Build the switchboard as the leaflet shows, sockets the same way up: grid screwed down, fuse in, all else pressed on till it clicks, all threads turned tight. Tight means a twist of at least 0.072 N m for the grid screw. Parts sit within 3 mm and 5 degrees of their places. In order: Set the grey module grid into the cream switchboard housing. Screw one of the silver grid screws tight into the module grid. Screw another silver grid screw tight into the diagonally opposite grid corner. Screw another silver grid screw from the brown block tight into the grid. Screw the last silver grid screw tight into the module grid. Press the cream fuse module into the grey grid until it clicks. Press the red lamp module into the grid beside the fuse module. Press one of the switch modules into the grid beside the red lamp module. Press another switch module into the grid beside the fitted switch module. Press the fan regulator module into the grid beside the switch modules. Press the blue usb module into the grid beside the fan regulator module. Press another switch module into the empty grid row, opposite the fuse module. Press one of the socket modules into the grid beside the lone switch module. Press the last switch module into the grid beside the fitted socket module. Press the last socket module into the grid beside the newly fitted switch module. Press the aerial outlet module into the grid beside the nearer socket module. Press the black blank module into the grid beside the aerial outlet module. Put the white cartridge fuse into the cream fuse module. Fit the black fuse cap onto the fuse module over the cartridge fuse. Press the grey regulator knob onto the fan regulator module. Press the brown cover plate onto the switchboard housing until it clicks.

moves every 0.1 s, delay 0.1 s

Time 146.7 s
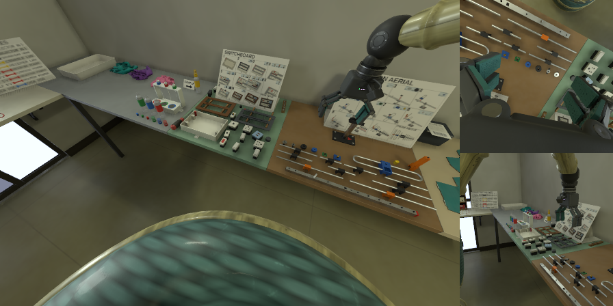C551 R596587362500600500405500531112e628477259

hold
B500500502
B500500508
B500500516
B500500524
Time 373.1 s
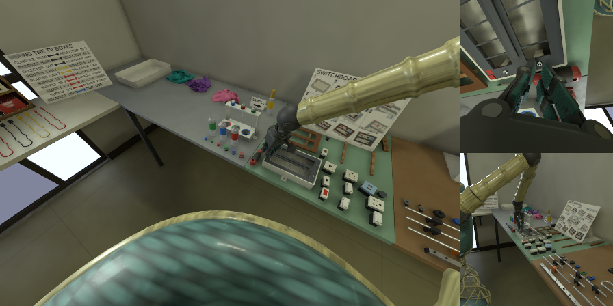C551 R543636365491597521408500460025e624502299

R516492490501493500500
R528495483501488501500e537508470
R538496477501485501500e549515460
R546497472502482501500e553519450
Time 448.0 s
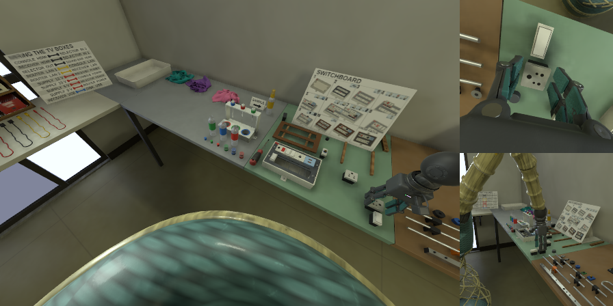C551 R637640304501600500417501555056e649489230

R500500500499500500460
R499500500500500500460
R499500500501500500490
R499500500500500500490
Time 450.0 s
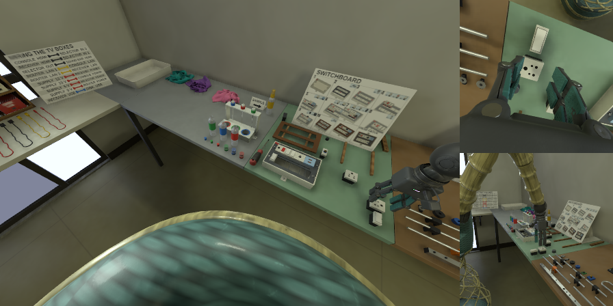C551 R637633304501600500416501554056e648487223

R504512497
R501510499
R499506500
hold
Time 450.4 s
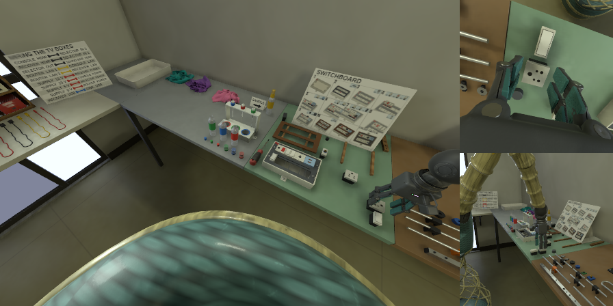C551 R638637303501600500416501554055e649488226

hold
hold
R499502500
R500505500
R500507500
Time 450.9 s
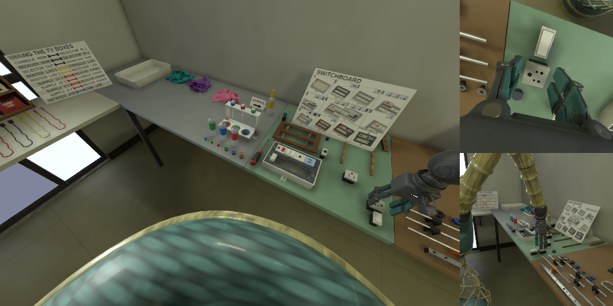C551 R638638303501600500416501554055e649488227

R500507501500501500500
hold
R499501500
hold
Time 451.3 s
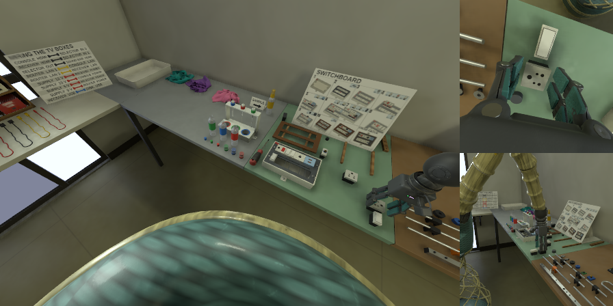C551 R638640303501600500417501555055e650489229

hold
R500499500500500500460
R500499500500500500460
R499500500500500500460
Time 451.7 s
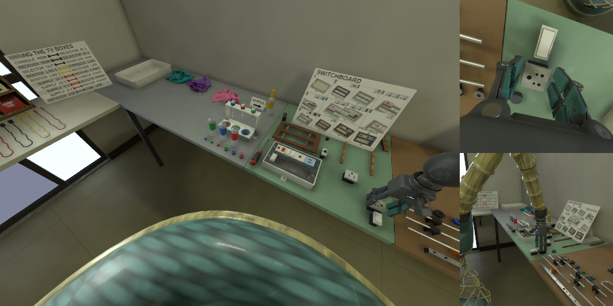C551 R638640303501600500417501555044e649489229

R499501500500500500490
R499503500500500500490
R500504500500500501490
R500502500500500501466
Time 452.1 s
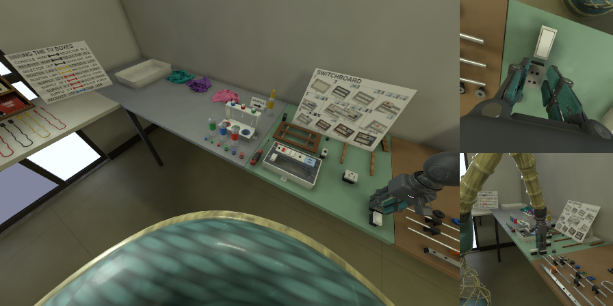C551 R638640303502600499417502555030e649488229

R500497500e503503493
R498490502501499500500e501499489
R490486506501494500500e499497493
R480486511500489500500e497498502
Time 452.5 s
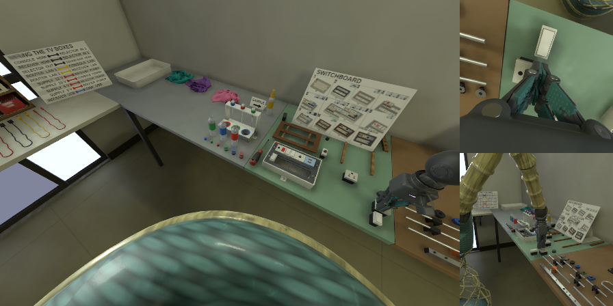C551 R637638304501600500416501554000e649488227

R468489520499482500500e498500515
R458492526500477501500e498501526
R451493530500473501500e497502533
R448492532500471501500e496503537
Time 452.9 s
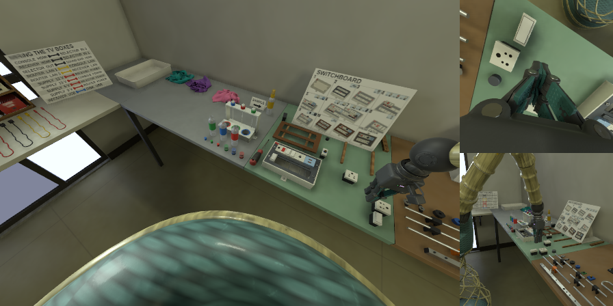C551 R623633312501600499404501528000e647488237

R447491532500470501500e494504539
R448492532500470501500e492504540
R448492532500471502500e490505541
R448492533500471502500e487505542
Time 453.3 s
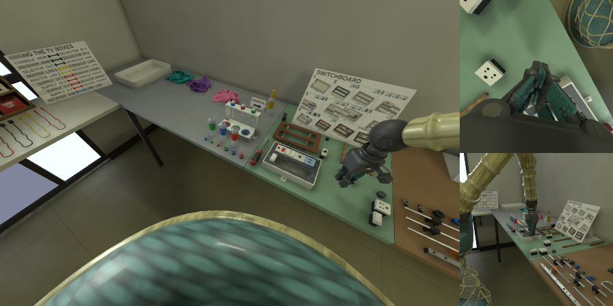C551 R600630326501600498401501484000e643488255

R447492533500470502500e485506543
R447492532500470501500e484507543
R448491533500471501500e482508542
R449492532499472501500e481509541
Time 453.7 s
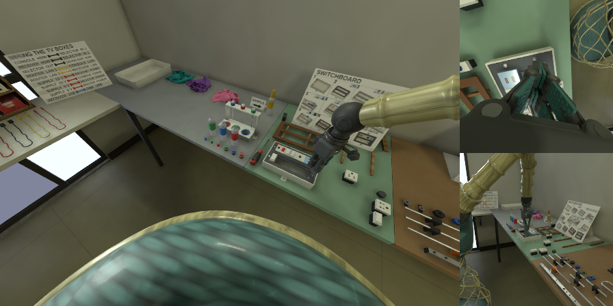C551 R578626340501600498418499443000e635491274

R454493528500474501500e482509536
R462495523500479501500
R475501515500486501500
R486507509500492501500
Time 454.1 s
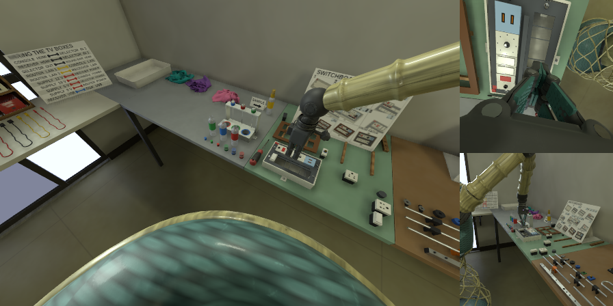C551 R560624351502600496442498419000e627493287

R494511505
R499511501501499501500
hold
hold
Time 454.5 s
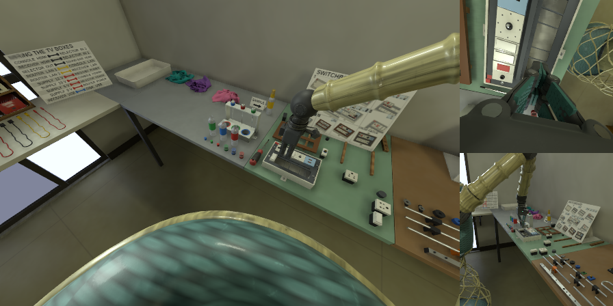C551 R558628353501600497446498416000e626495291

R499500500
hold
hold
hold
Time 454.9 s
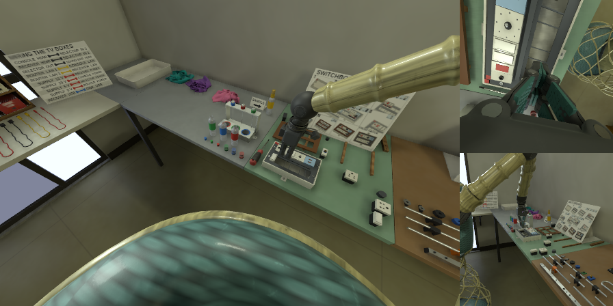C551 R558628353501600497446498416000e626495291

R501493500500500500540
R502489499500501500540
R509490494500505500540e508497487
R518496488500510500539e513497482
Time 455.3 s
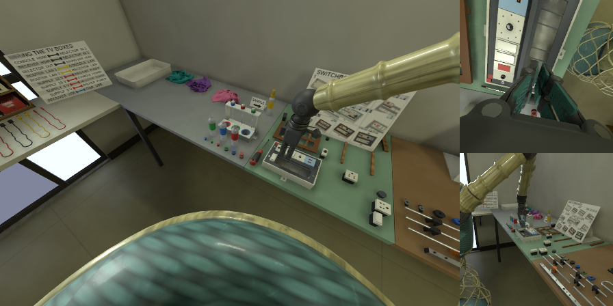C551 R559625352500600497445498417030e628494287

R532500481500517500500e517494472
R543503474500523500500e521493464
R549504469501527500500e523493457
R552505467500528499500e522493454
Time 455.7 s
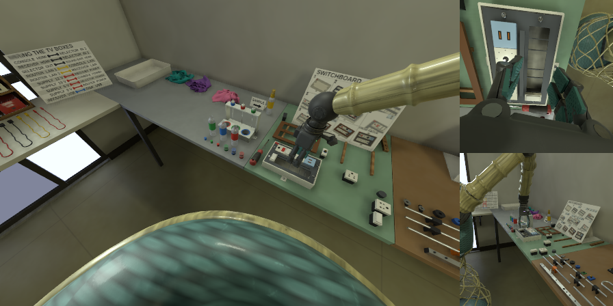C551 R574626343499600498424498435056e637491272

R553505467500529499500e520495453
R553505467500529499500e518496452
R553505467500529499500e516496452
R553505467500529498500e513497453
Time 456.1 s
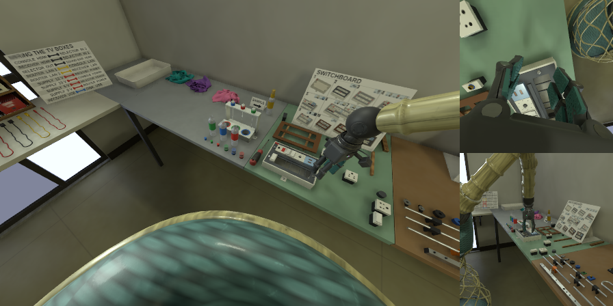C551 R597628329498600499404498473056e646490251

R554504467500529498500e510498453
R554504467499529498500e507498455
R554504467499529498500e504497458
R553505468500528498500e502497461
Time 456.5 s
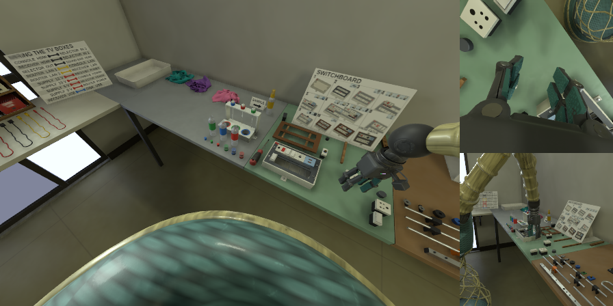C551 R620630314499600500401499516056e651490230

R548504471500526498500e499496468
R541504475499522498500e497496477
R529507483499515498500
R517510490499509499500
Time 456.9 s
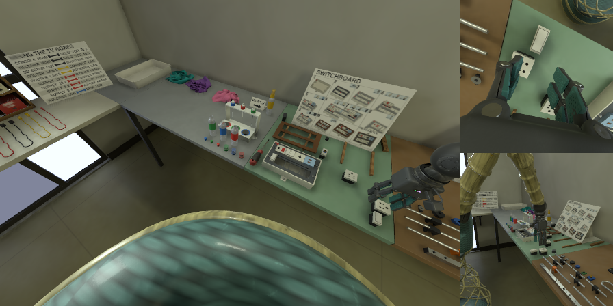C551 R639633303500600500413500550056e651490218

R508511496499504499500
R503510499
R500506500
hold
